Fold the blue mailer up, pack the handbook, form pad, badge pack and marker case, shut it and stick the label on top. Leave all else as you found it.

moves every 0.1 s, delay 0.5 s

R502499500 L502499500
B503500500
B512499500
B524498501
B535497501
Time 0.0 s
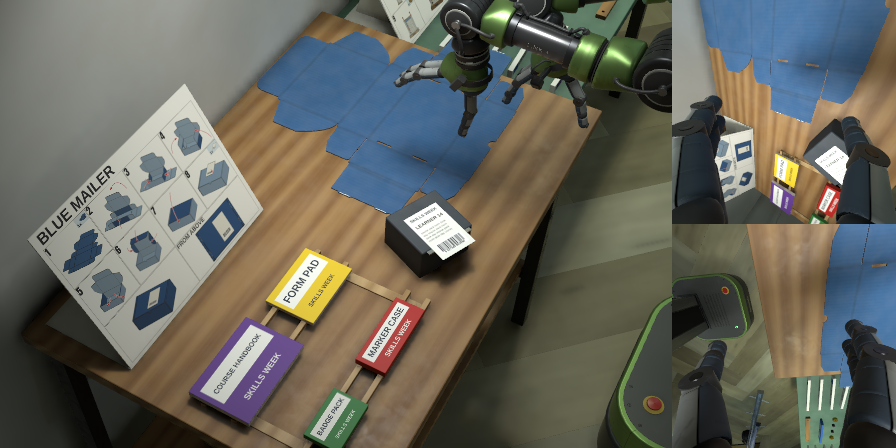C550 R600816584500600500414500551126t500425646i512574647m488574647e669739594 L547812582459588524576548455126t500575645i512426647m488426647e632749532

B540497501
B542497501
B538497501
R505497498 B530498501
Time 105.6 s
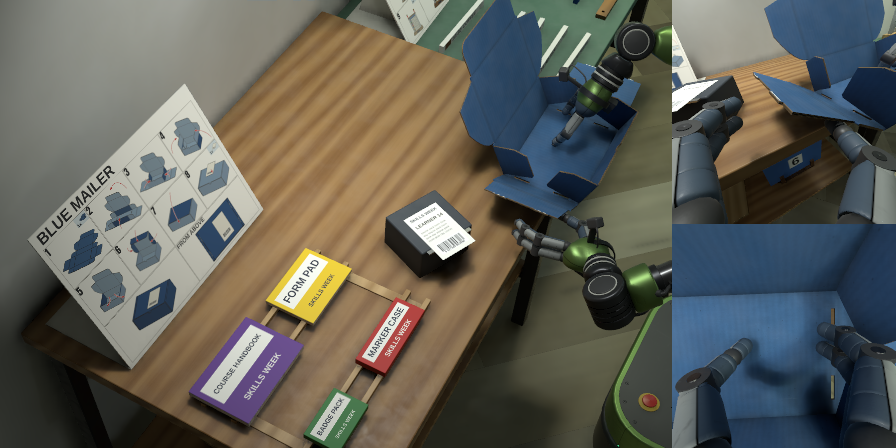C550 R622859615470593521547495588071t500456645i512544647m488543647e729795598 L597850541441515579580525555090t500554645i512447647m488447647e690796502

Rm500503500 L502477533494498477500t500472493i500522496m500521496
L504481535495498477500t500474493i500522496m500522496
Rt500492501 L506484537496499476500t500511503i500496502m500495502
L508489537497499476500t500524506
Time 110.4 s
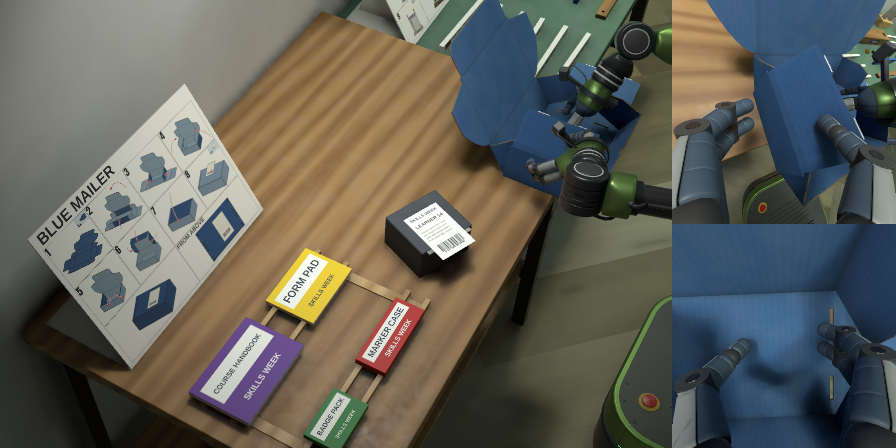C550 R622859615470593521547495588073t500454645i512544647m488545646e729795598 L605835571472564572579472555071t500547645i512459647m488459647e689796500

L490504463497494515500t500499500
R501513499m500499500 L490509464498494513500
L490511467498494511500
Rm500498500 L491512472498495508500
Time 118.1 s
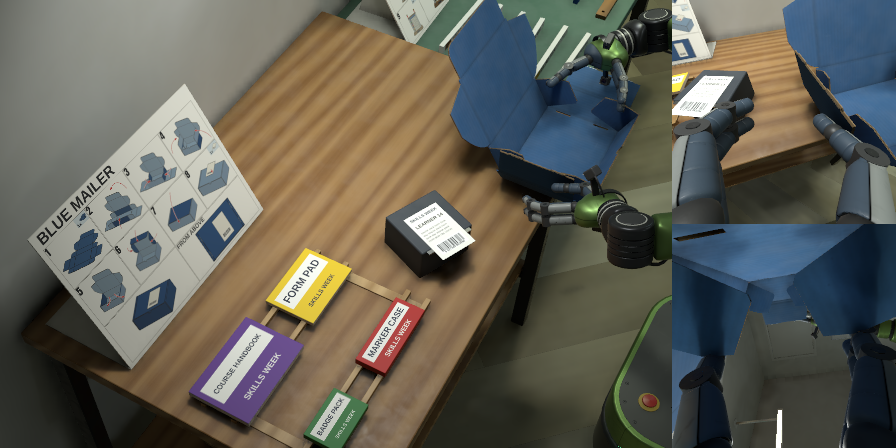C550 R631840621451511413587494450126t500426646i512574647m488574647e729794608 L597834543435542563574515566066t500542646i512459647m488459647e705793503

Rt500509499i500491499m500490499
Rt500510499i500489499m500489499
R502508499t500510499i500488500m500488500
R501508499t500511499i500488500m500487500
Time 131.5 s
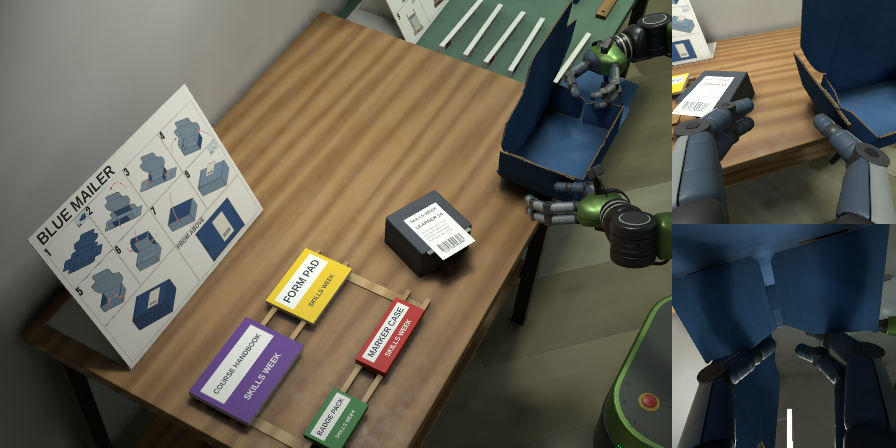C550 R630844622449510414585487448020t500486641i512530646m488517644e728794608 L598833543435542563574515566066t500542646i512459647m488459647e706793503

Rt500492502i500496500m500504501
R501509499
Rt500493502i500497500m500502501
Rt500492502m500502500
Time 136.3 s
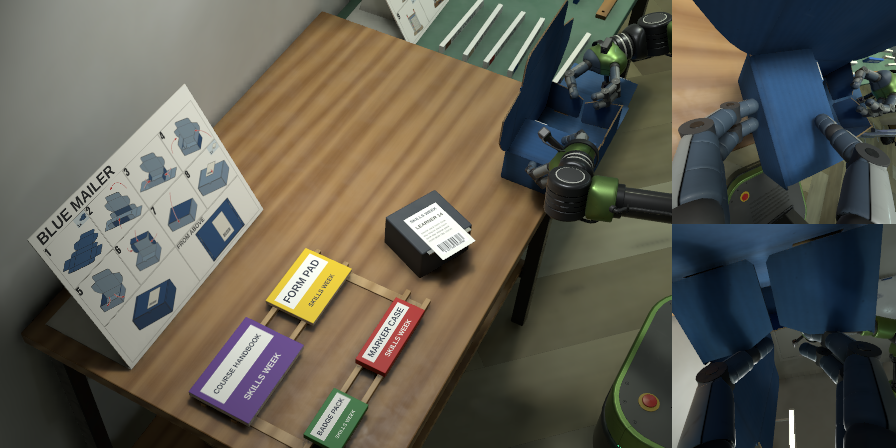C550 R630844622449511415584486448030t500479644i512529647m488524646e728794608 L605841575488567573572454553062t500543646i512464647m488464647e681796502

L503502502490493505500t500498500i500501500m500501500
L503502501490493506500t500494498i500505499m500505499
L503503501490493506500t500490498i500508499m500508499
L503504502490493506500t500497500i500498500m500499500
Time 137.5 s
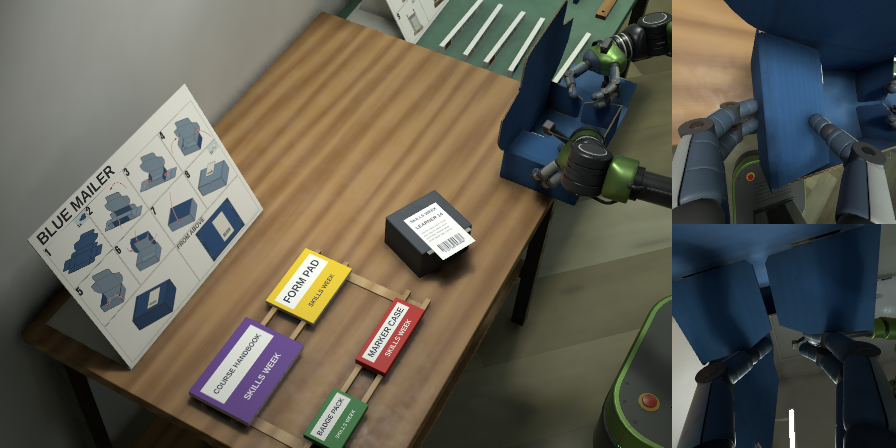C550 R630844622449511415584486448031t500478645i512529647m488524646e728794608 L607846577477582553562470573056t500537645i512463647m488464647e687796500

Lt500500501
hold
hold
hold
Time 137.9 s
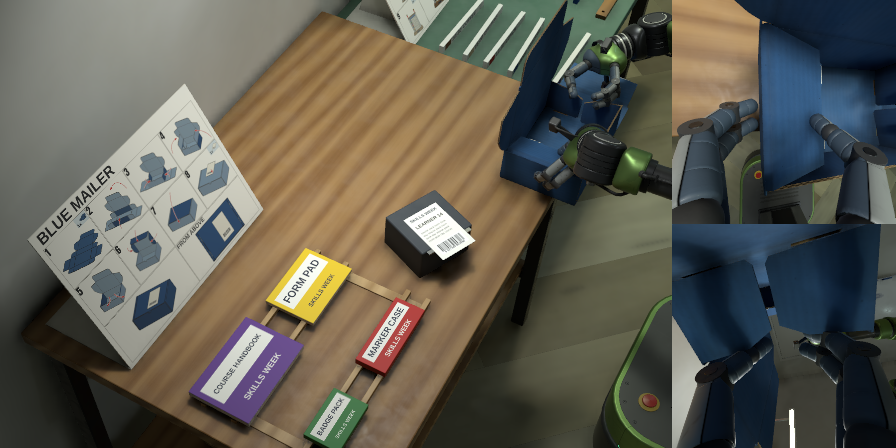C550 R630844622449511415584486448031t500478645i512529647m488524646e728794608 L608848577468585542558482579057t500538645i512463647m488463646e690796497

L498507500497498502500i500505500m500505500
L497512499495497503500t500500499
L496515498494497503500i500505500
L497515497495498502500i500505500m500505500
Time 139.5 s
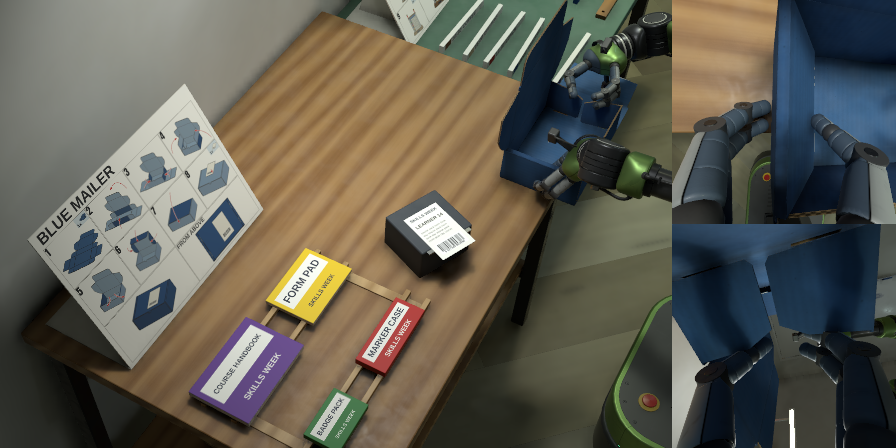C550 R630844622449511415584486448031t500478645i512529647m488524646e728794608 L607856574463586535555490583044t500539645i512478647m488476646e691795497

L499498499496498502500i500505500m500504501
Li500505500m500505500
Li500505500m500506500
L499499500t500499501i500501500m500506500
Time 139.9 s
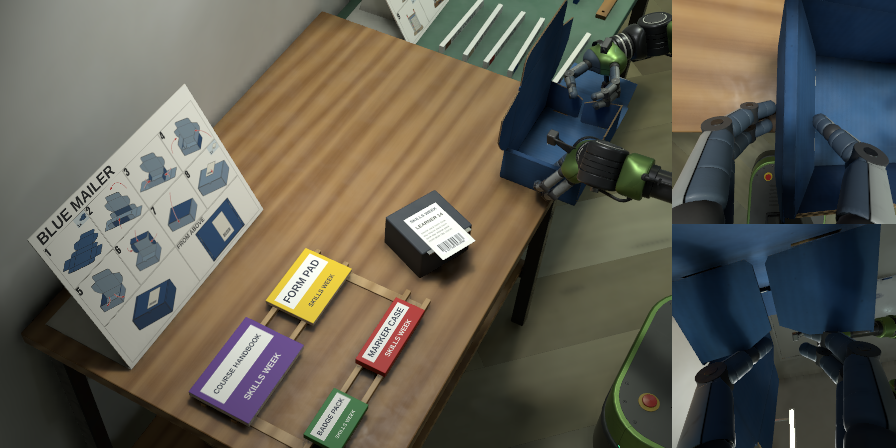C550 R630844622449511415584486448031t500478645i512529647m488524646e728794608 L606856573463586534555491583041t500541646i512484647m488481646e691795497

Lm500506500
Lt500499500m500506499
Lt500494500i500506498m500504498
Lt500482497i500514494m500511494
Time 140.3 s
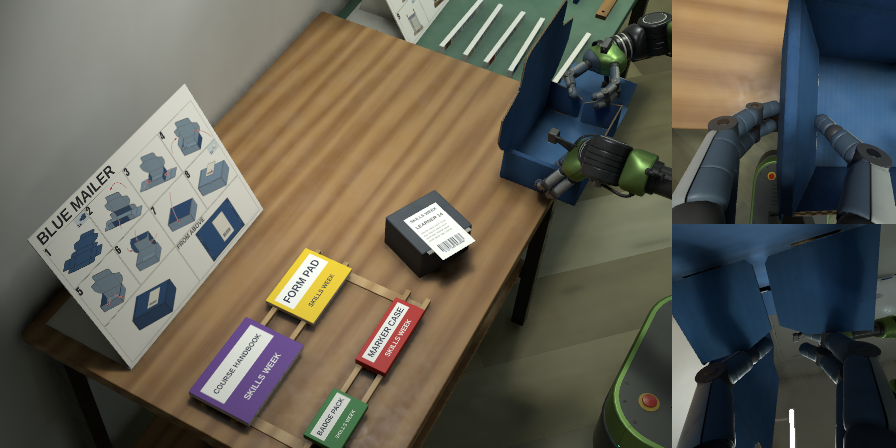C550 R630844622449511415584486448031t500478645i512529647m488524646e728794608 L606855573460587530553495584039t500543645i512488647m488485647e691795496

Lt500472494i500520491m500518491
Lt500473493i500520490m500520490
Lt500479494i500524489m500524489
Li500525489m500524489
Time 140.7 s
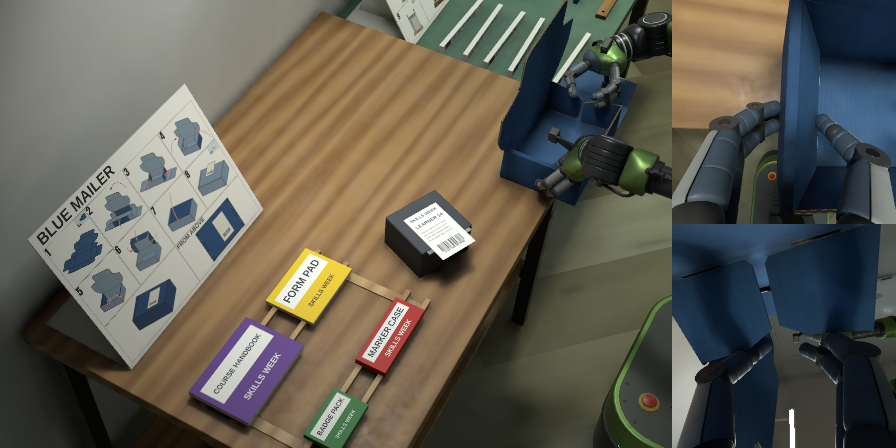C550 R630844622449511415584486448031t500478645i512529647m488524646e728794608 L606855572460587530553495584038t500544646i512488647m488490648e691795496

Lt500490498i500522491m500521491
hold
Lt500488496i500520489
Li500520488m500520489
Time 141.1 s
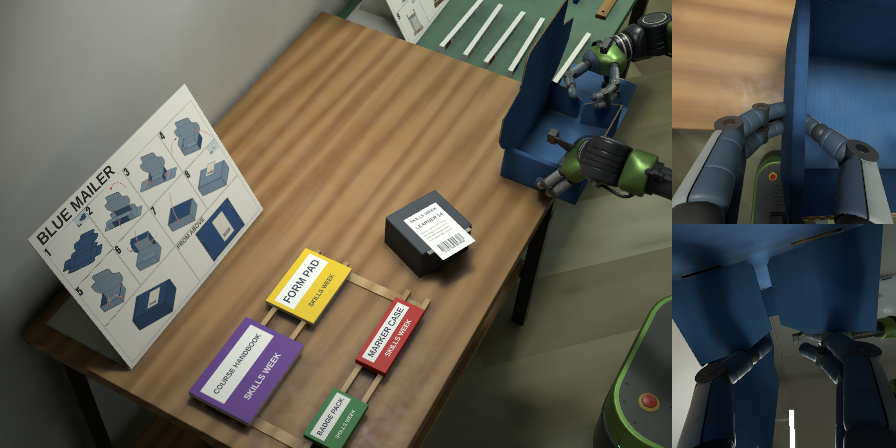C550 R630844621449511415584486448032t500478645i512530647m488524646e728794608 L605855572460587530553496585004t500520641i512498644m488498644e691795496

hold
hold
hold
L500501502499500500500
L499502500498500501500
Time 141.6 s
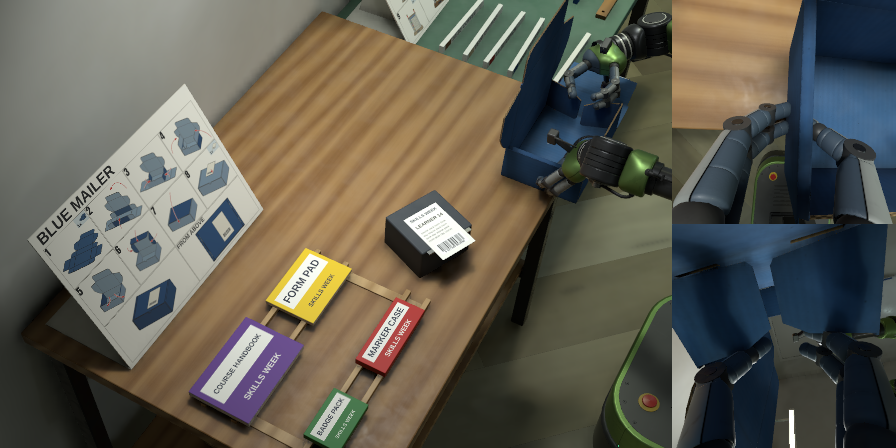C550 R630844622449511415584486448032t500477645i512530647m488524646e728794608 L605855571460587530553496585004t500521643i512501645m488501645e691795496

L499503500497500502500
L499503500496500502500
L500504501494500503500
L500505502493500503500i500518489m500516489
L500506502494500503500
L500507501
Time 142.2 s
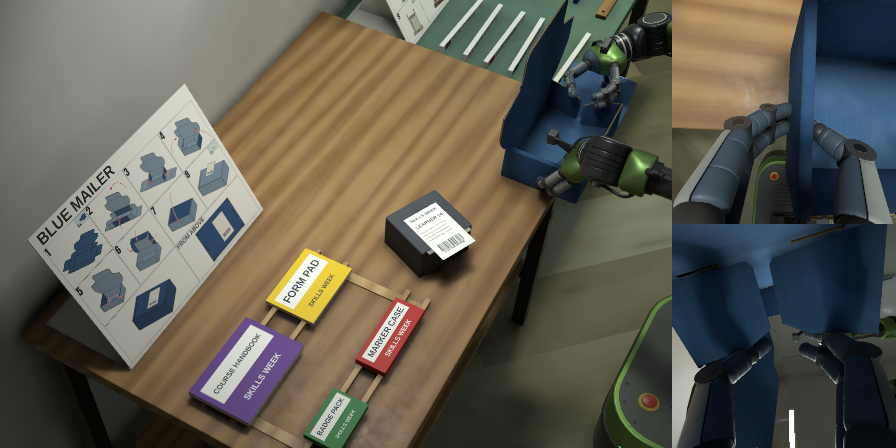C550 R630844622449511415584486448032t500477645i512530647m488524646e728794608 L605856571459587528553498585004t500523643i512502645m488502645e691795496

L500507501
L500507501
Lm500515491
hold
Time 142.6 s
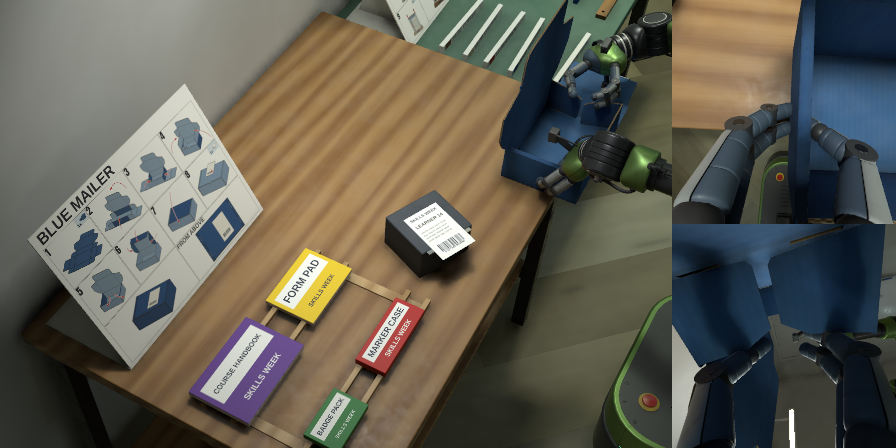C550 R630844622449511415584486448032t500477645i512529647m488524646e728794608 L605856571456587524553504585003t500523642i512502645m488503644e691795496

hold
L499504500504500497500
L499502499510500494500
L498502499514500491500
L498502498516500491500
L498503499516500491500
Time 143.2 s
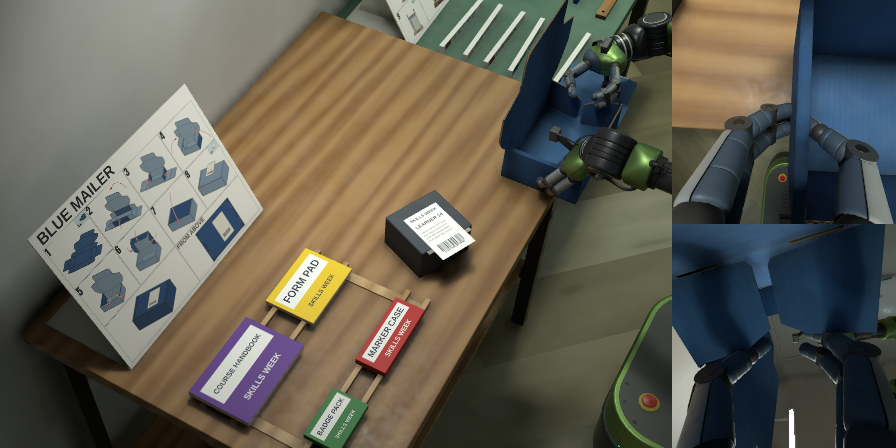C550 R630844622449511415584486448032t500477645i512529647m488524646e728794609 L605856571455586522552506585003t500523642i512502645m488503644e691795496

L498503499515500492500t500484495i500516491
L498503500513500493500
L499503500511500494500
Lt500482494i500513492
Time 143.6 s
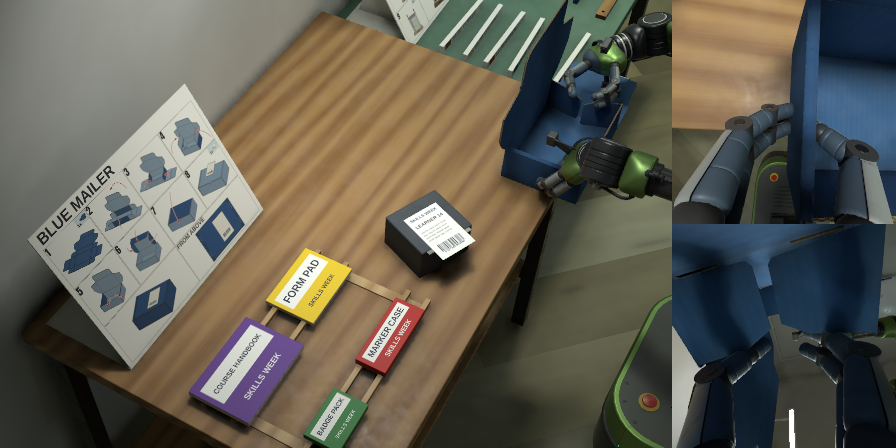C550 R630844622449511415584486448032t500477645i512529647m488524646e728794608 L605856571461586532552492585004t500524643i512504644m488503644e691795497

hold
L500502502496500502500
L500502502489500505500
L501502503484500509500
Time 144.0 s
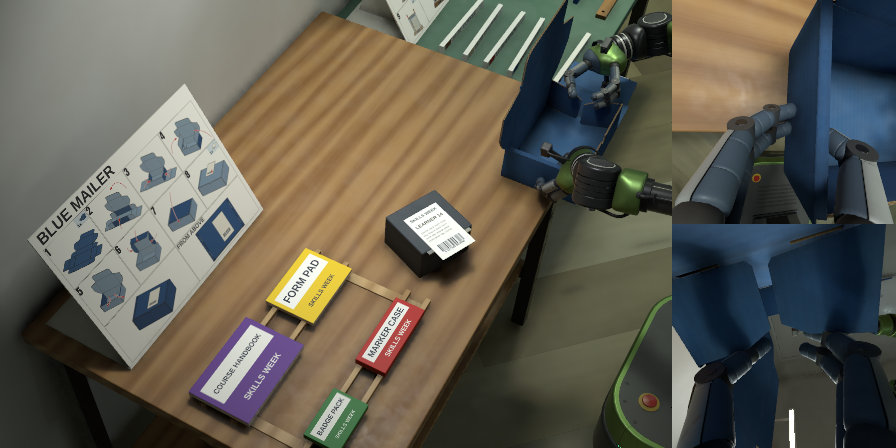C550 R630844622449511415584486448032t500477645i512529647m488524646e728794608 L604857571468583545551475582004t500526644i512505644m488503644e690796498

L501502503482499510500i500512493m500514492
L501503503482499510500
L501504503484499509500
L500505502487500507500i500514491
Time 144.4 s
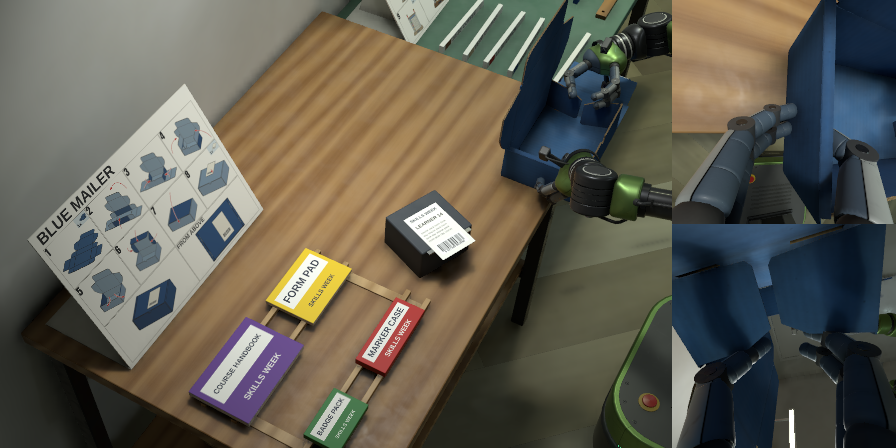C550 R630844622449511415584486448032t500477645i512529647m488524646e728794608 L604857571469583546551474582004t500526644i512506644m488503644e690796498

L500506502491500504500
hold
hold
hold
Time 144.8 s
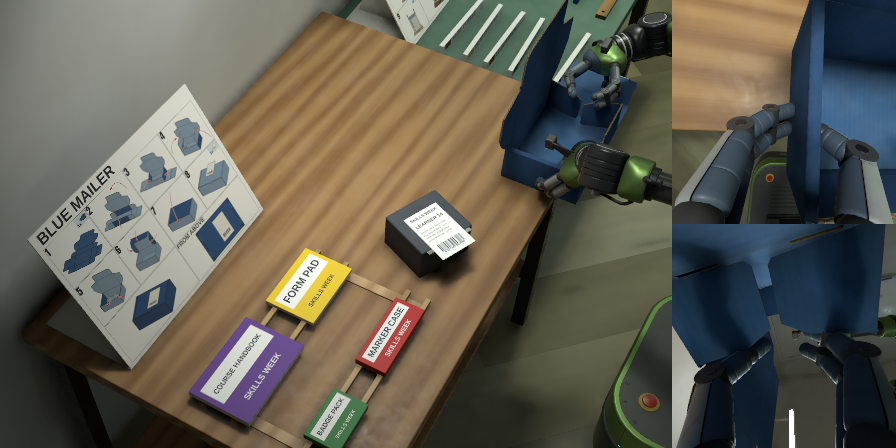C550 R630844622449511415584486448032t500477645i512529647m488524646e728794609 L605856571459586531552494585004t500525643i512504644m488504644e691795497

hold
L499507501494500502500t500485495i500517490
L499508501490500505500
L500509501487500507500
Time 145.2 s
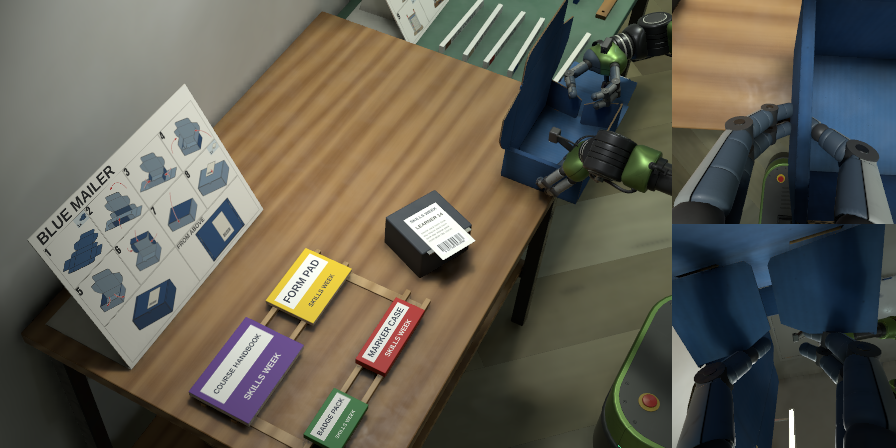C550 R630844622449511415584486448032t500477645i512529647m488524646e728794609 L605856571455586523552504585003t500524642i512503645m488504644e691795496

L500510501485500507500
L500511501486500506500t500484495i500516491
L499512500487500505500
L499513500490500504500
L499513499492501503500
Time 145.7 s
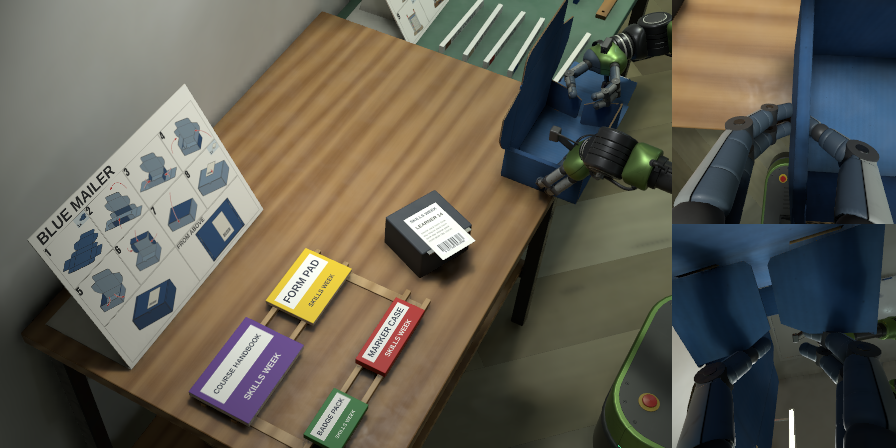C550 R630844622449511415584486448033t500477645i512529647m488524646e728794609 L605856571453586520552508585003t500524642i512503645m488504644e691795496

hold
hold
hold
hold
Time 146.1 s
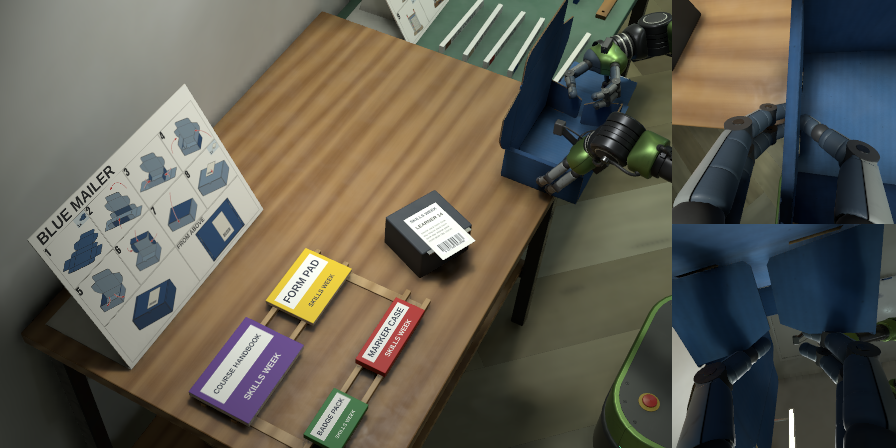C550 R630844622449511415584486448033t500476645i512528647m488524646e728794609 L605856571446584509551524583003t500523641i512501645m488504644e689795496

L498512498t500488497i500516491m500512493
L498511498t500492499i500513493m500509495
L498510498t500495500i500511494m500507496
L498509498t500497501i500510495m500505497
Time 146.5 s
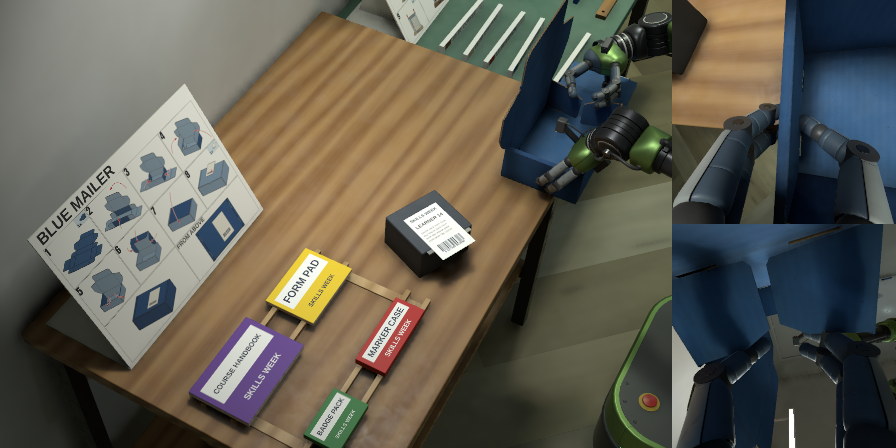C550 R630844622449511415584486448033t500476645i512528647m488524646e727794609 L605856572444583506550528582003t500522641i512501646m488504644e689795496

Lt500498501i500508496m500504498
L499505499i500507497m500502499
Lt500498500i500505498m500501500
hold
Lt500495499m500502500
hold
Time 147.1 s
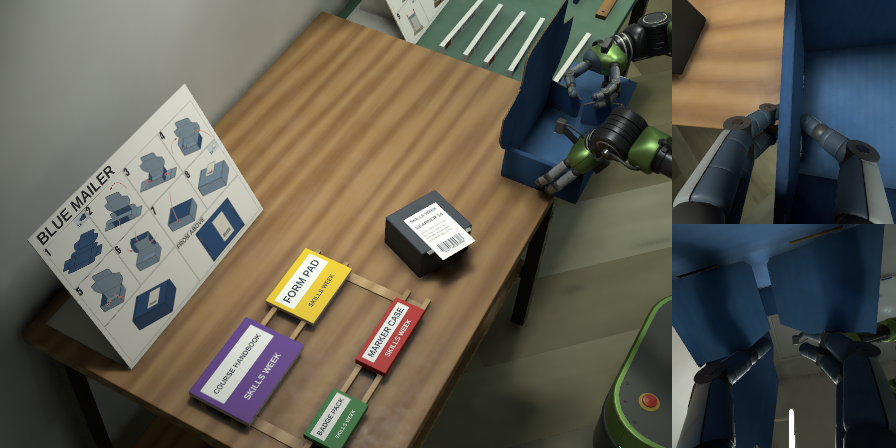C550 R630844622449511415584486448032t500477645i512529647m488524646e728794608 L605857571445583505551528581005t500525643i512501645m488504643e689796496

hold
L499502500t500498500i500503499m500501500
L499500500500500500500t500501500i500501500m500500499
L499499501t500502500i500499500m500498500
Lt500503500i500497500m500497500
Lt500504500i500496499m500496500
Li500496500m500496500
Lt500502500i500497500
Lt500501500
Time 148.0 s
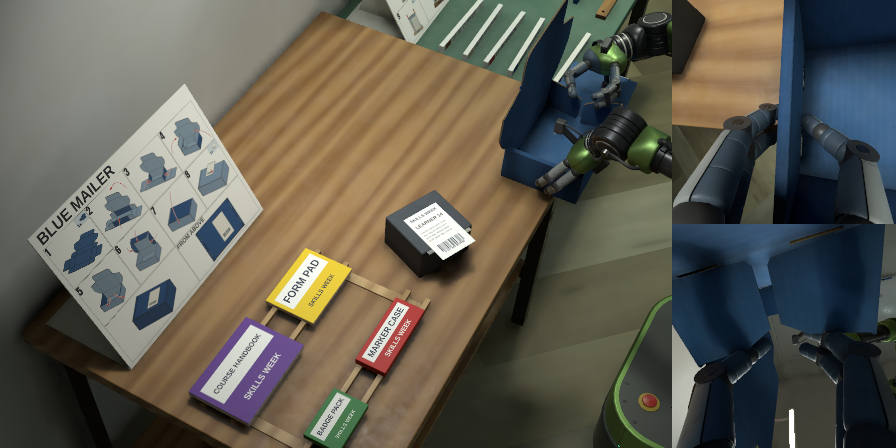C550 R630844622449511415584486448032t500477645i512529647m488524646e728794608 L605857571445583505551529581007t500526643i512500646m488504645e689796496

hold
hold
hold
hold
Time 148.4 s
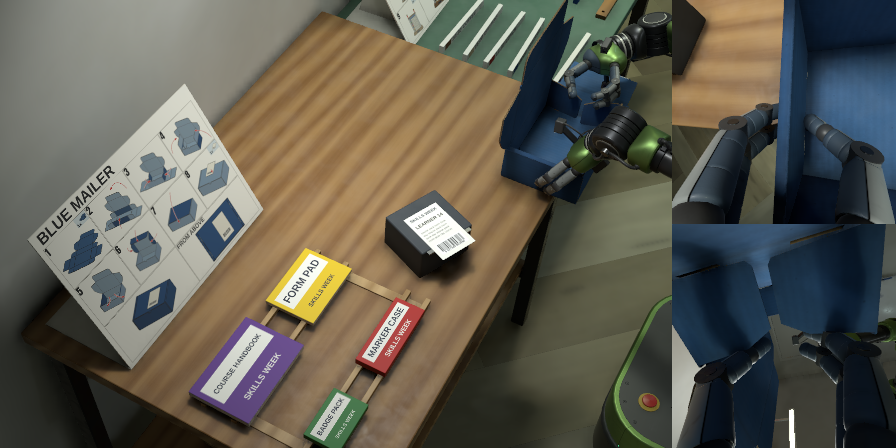C550 R630844622449511415584486448032t500477645i512529647m488524646e728794608 L605857572445583505551529581015t500531643i512497645m488500644e689796496

L498502500
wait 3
Lt500499501
hold
hold
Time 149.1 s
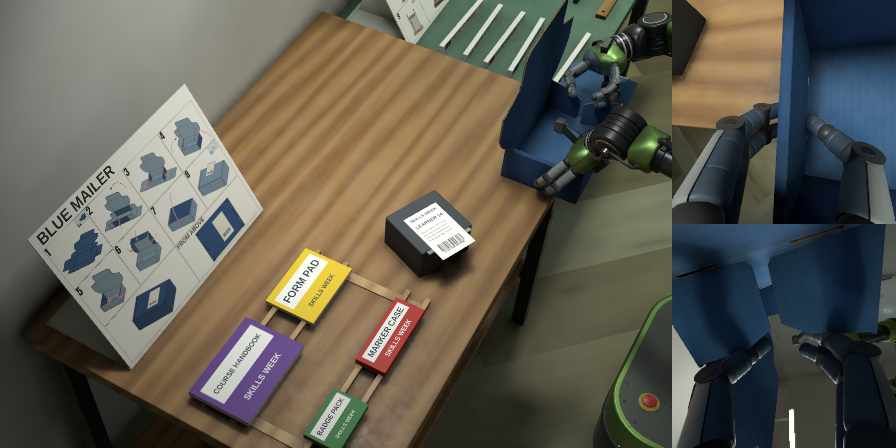C550 R630844622449511415584486448032t500477645i512529647m488524646e728794608 L605857572445583505551529581018t500532643i512495646m488499644e689796496

L496500501506502496500t500498500
L493499501511503492500
L489499501516505489500t500498499
L488498501518505488500
L487498501519506488500
L488498502520505488500
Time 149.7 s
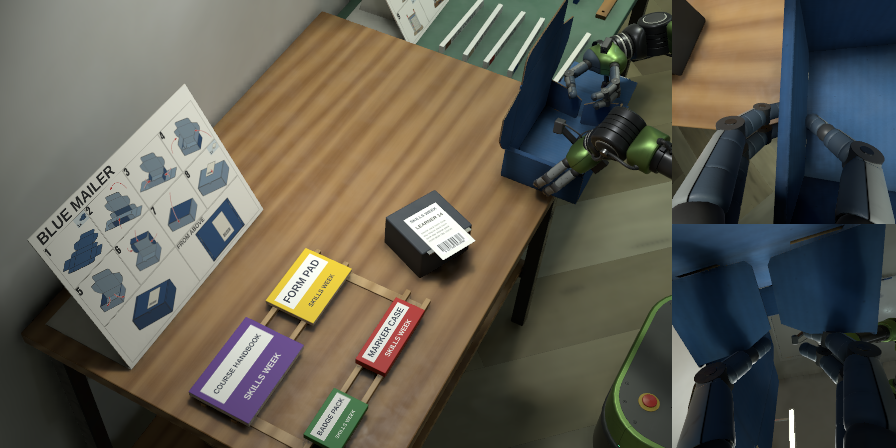C550 R630844622449511415584486448032t500477645i512529647m488524646e728794608 L604857572445583505551529581018t500532644i512495646m488499644e689796496

L488497502520506488500
L488497503520505488500
L488498503519506488500
L489498503518505489500
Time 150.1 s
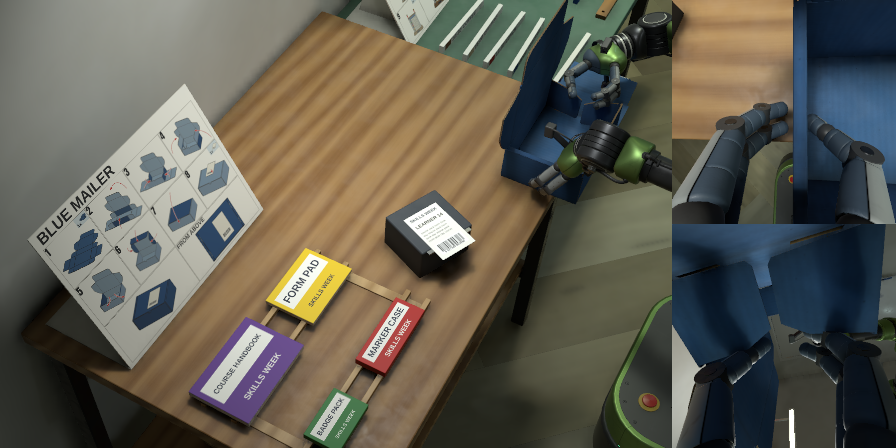C550 R630844622449511415584486448032t500477645i512529647m488524646e728794608 L602857572455587521557510582017t500531644i512495646m488498644e688796498

L491500501513504492500t500498499
L494502499508502495500
L496504498
L498505498
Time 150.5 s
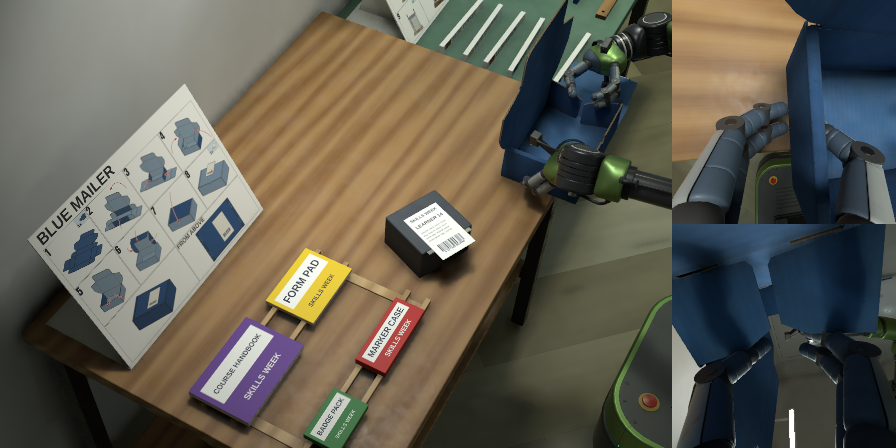C550 R630844622449511415584486448032t500477645i512529647m488524646e728794608 L599856573468585541561485578017t500531644i512495646m488498644e683796501

L498506499
L499507499t500496500
L499507498
L499507498
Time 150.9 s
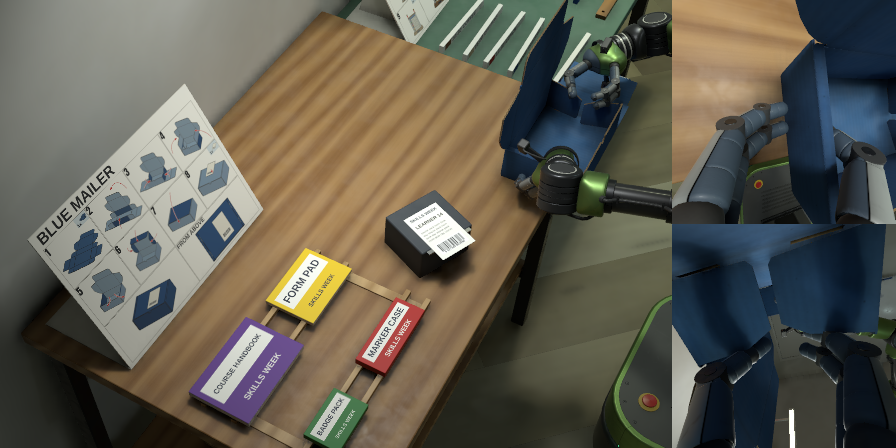C550 R630844622449511415584486448032t500477645i512529647m488524646e728794608 L597856574478581554563469572018t500532643i512495646m488498644e677796503

L499506498
Lt500494499
hold
hold
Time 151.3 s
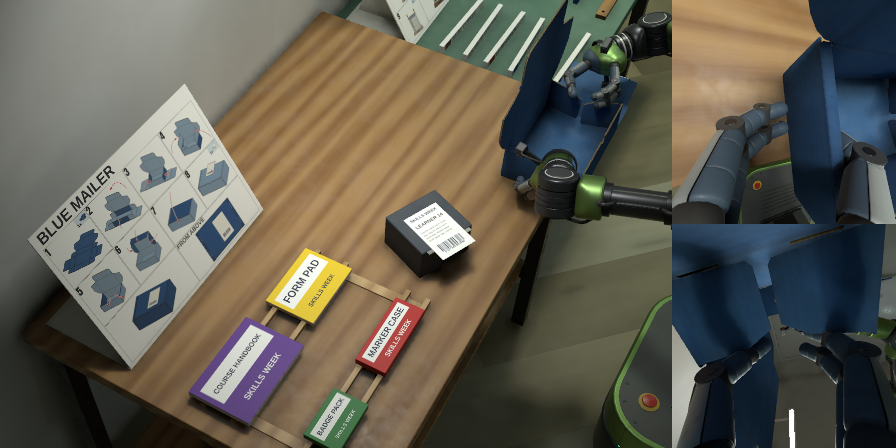C550 R630844622449511415584486448032t500477645i512529647m488524646e728794608 L596857574478581555562468571019t500533643i512495646m488498644e676796504

L499506498t500493499
L498508498
L498509497
L498511497
L498511496t500492500
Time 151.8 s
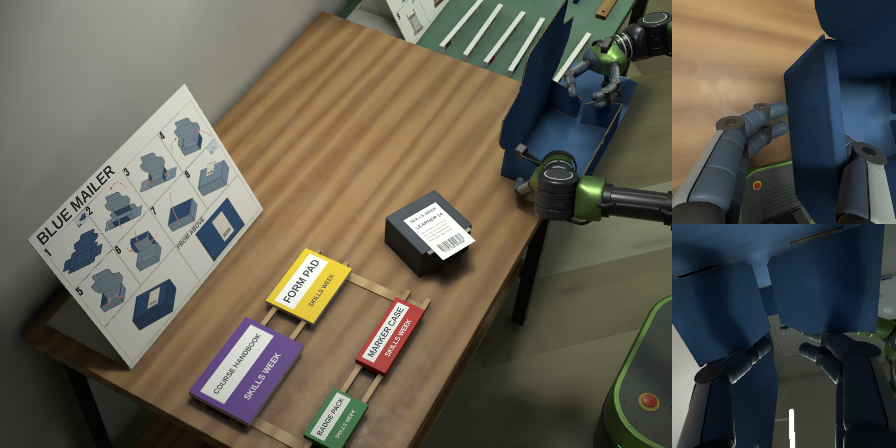C550 R630844622449511415584486448032t500477645i512529647m488524646e728794608 L596858574478581555562468572019t500533643i512495646m488498644e676795504

L498512496t500491500
L498512496
Lt500489499
hold
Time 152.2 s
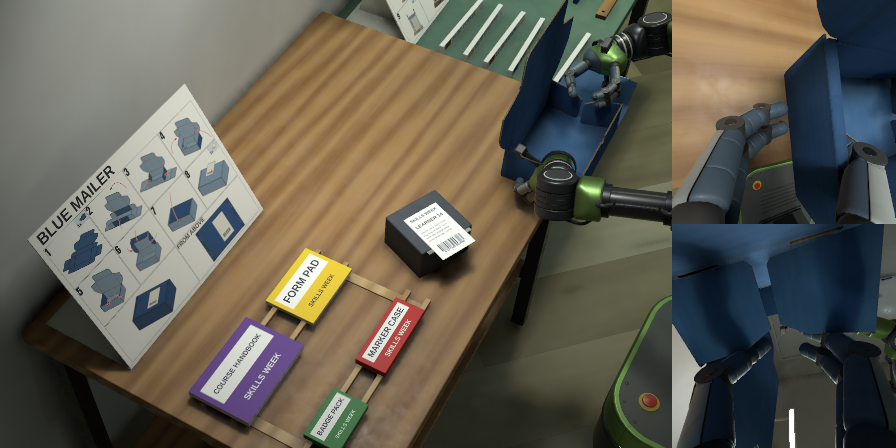C550 R630844622449511415584486448032t500477645i512529647m488524646e728794608 L596858574478581555562468572019t500533643i512495646m488498644e675795504

Lt500488499
Lt500487499
hold
Lt500487499
Lt500486499
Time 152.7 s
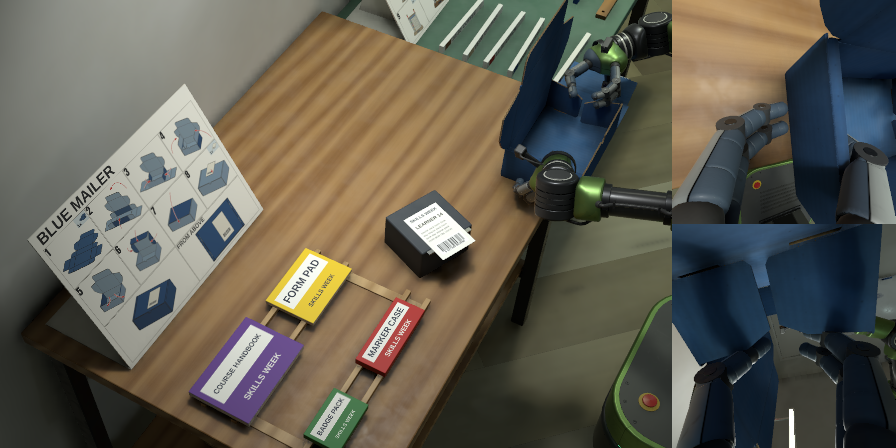C550 R631844622449511415584486448032t500477645i512528647m488524646e728794609 L596858574479581554562468572020t500534643i512495646m488498644e675795504

hold
L498512496499500502500t500486499
L498513497t500486499
L498513497498499503500
L499514497t500485498
L499515497497499503500
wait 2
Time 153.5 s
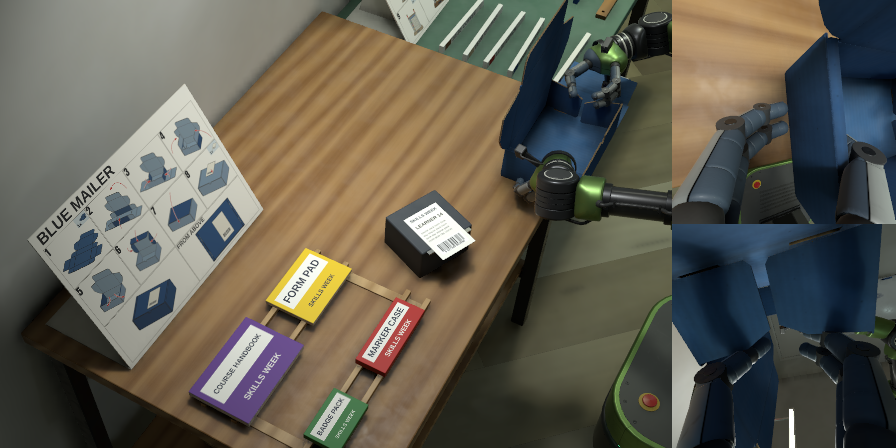C550 R631844622449511415584486448032t500477645i512528647m488524646e728794609 L596858574478581554561468572019t500533644i512495646m488498644e675795504

hold
hold
hold
Lt500485498
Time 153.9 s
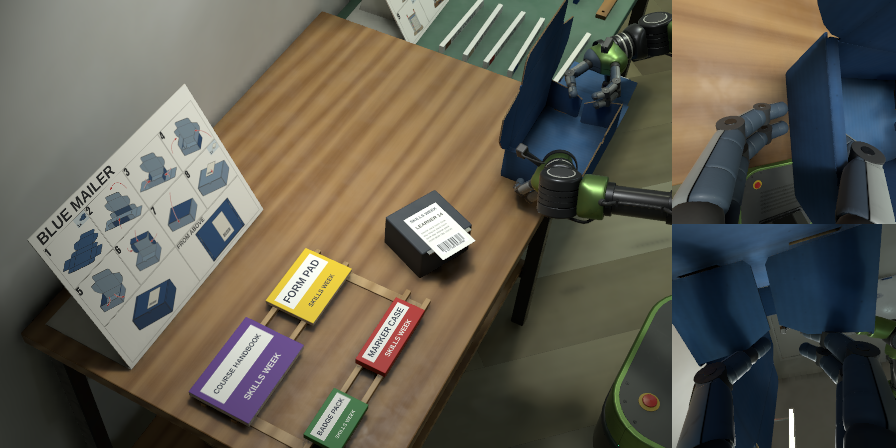C550 R631844622449511415584486448032t500476645i512528647m488524646e727794609 L596858574476582552561470574018t500532644i512495646m488498644e676796504

hold
hold
L498516497
L499517497
L499518497
L499519497
L499520497
L499520497t500487498
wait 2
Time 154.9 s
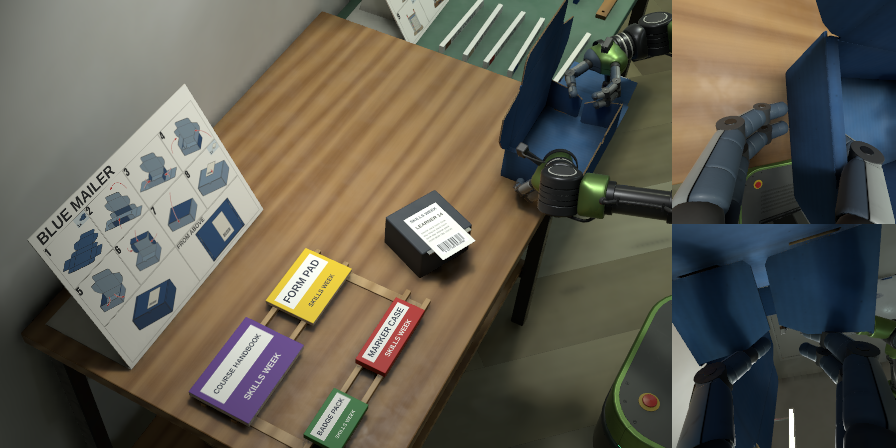C550 R631844622449511415584486448032t500476645i512528647m488524646e728794609 L596858574476582552561471574017t500531644i512495646m488498644e676796504

Lt500488498
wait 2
R500508497 L499514497t500489499
R500507497 L499510498
R500505497 L499505498t500490499
R500504497 L499500499
hold
L499500498t500491499
R501504497 L500501498t500493499
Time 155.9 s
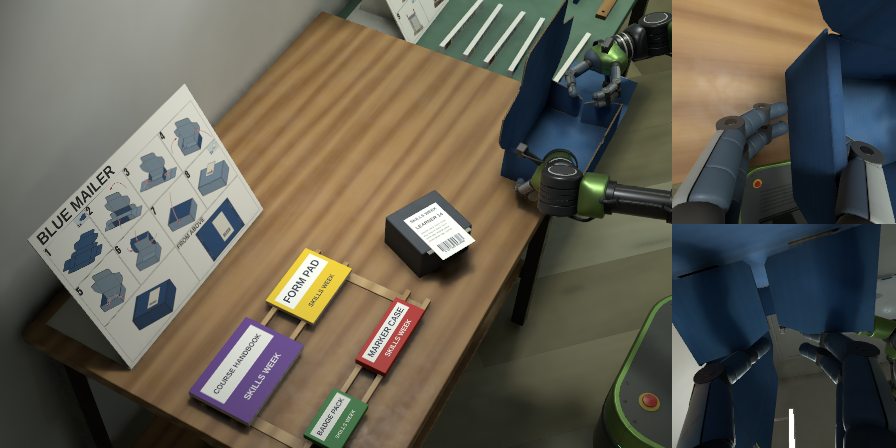C550 R631844622449511415584486448032t500476645i512527647m488524646e728794608 L597859574477583551560471574016t500530643i512495646m488498644e676796504

Lt500495499
Lt500497499
Lt500498499
Lt500500499
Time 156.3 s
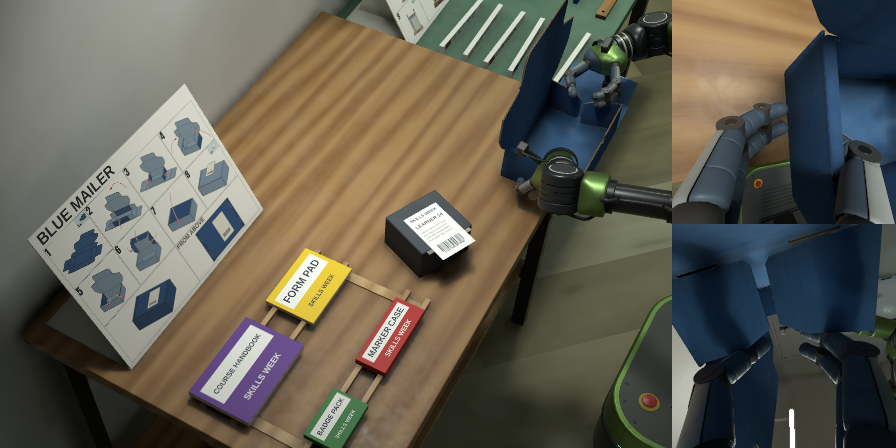C550 R630844622449511415584486448032t500476645i512528647m488524646e728794608 L597858574476583551560472574014t500528644i512495646m488498644e677796503

R500500499 Lt500501499
Lt500501499
Lt500501500
Lt500501500
R501499499 Lt500501500
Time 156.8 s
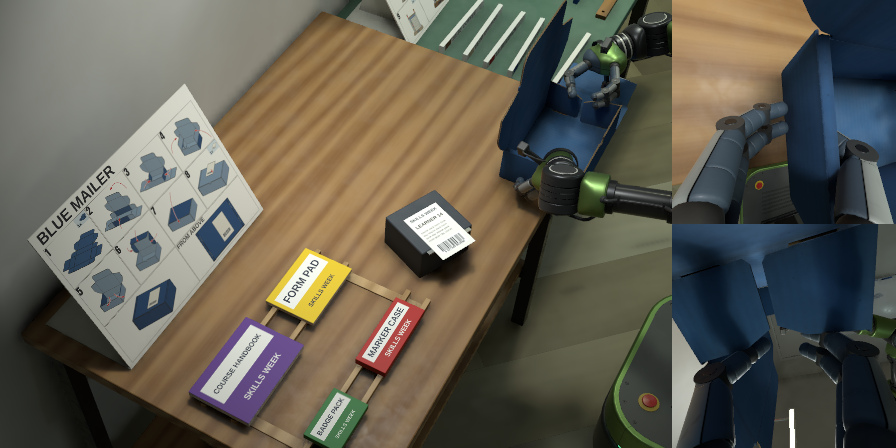C550 R630844622449511415584486448032t500476645i512527647m488524646e728794608 L596858574475582551561472574012t500526643i512495646m488498644e678796503

Lt500501500
hold
hold
hold
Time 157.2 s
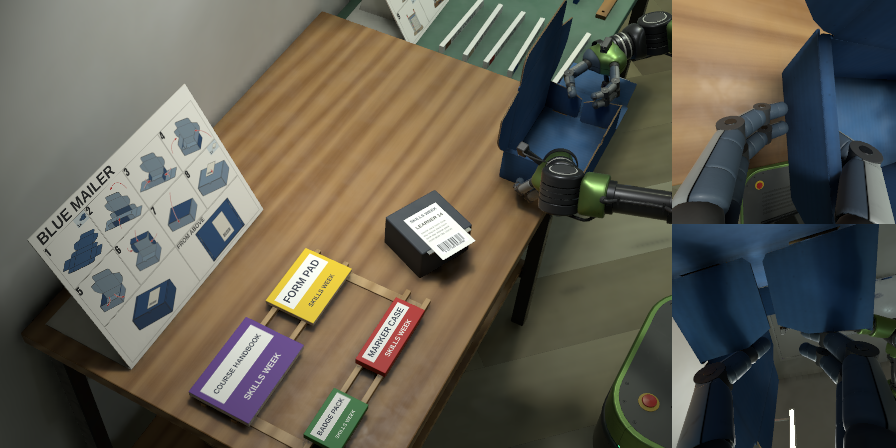C550 R630844622449511415584486448032t500476645i512527647m488524646e728794608 L596858574475582551561472574014t500528643i512495646m488498644e678796503

Rt500499500m500501500
Rt500498500i500501500m500502500
Rt500497500m500503500
Rt500497500m500503500
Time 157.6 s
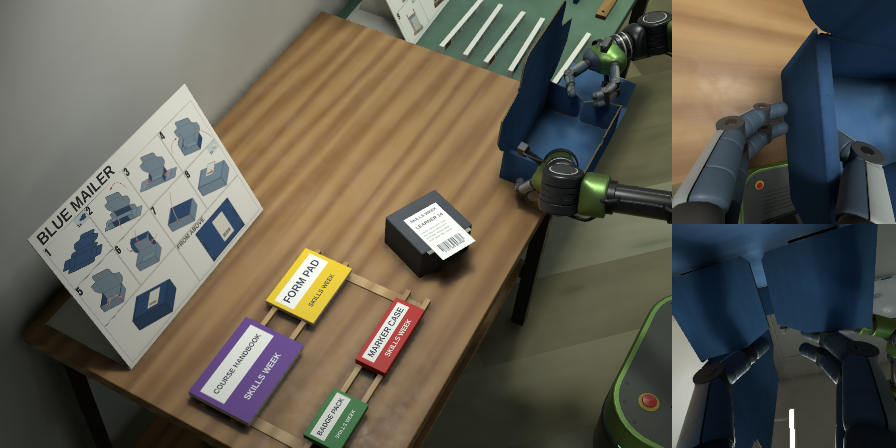C550 R630843622449511415584486448033t500475645i512527647m488524646e729794608 L596858574475582551561472574017t500531643i512495646m488498644e678796503

Rt500497500
hold
hold
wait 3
L500499499501501499500t500500502m500497502
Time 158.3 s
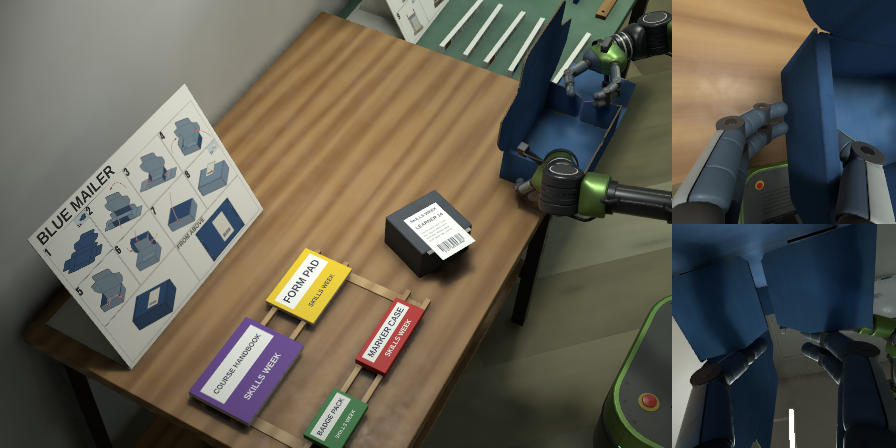C550 R630843622449511415584486448039t500472645i512528647m488527646e729794608 L596858574475582551561472574017t500531643i512495646m488498644e678796503

Rt500498501 L499498498502502499500t500496501i500503499m500501500
L499497498504503498500t500492500i500506498m500504499
L499496498504503498500t500490498i500506497m500505497
Lt500491498i500506498m500507498
Rt500500499 Lt500493498i500507498m500508497
L500498499t500494499
Li500508497m500509496
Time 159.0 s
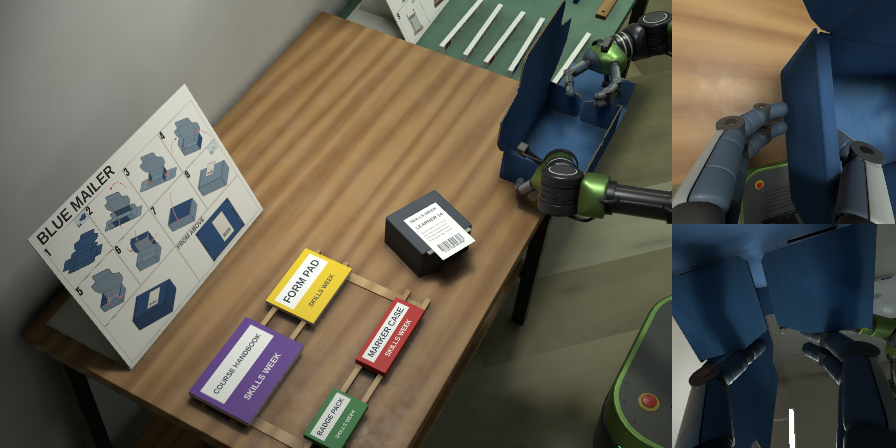C550 R630843622449511415584486448039t500471645i512528647m488528646e729794608 L596858574476582552562471573018t500532645i512496646m488497645e677796503

Lm500509496
Rt500500501
hold
hold
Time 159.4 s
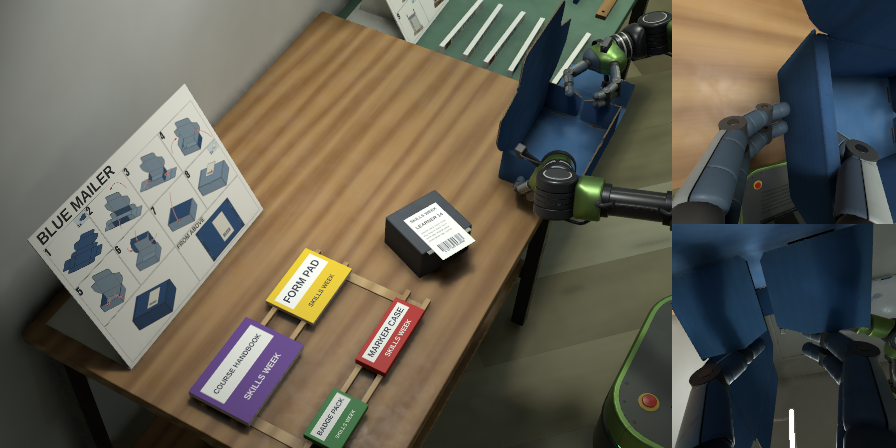C550 R630843622449511415584486448040t500470646i512528647m488528646e729794608 L596858574479581555563468571010t500525644i512498645m488498646e676796504

hold
hold
L501501499
L501503499
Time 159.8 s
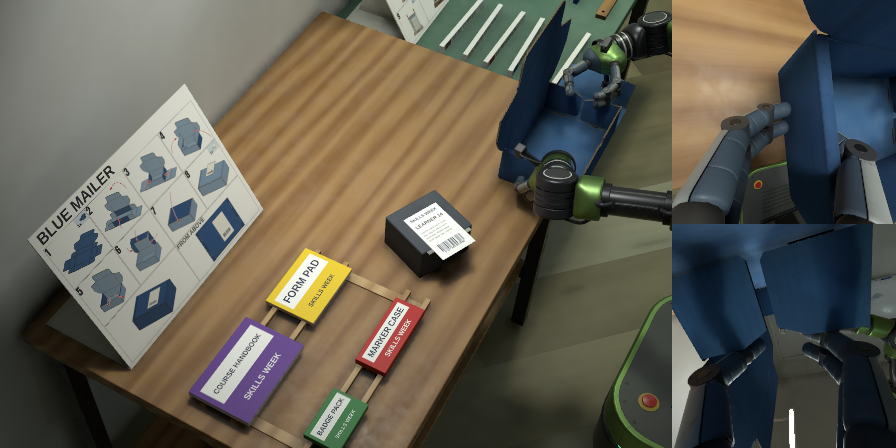C550 R630843622449511415584486448040t500471645i512528647m488528646e729794608 L596857574478581554563469571008t500525644i512499646m488499646e676796504

Rt500500499 L501504499
L501505499
L501506499
L501507499
L501508499
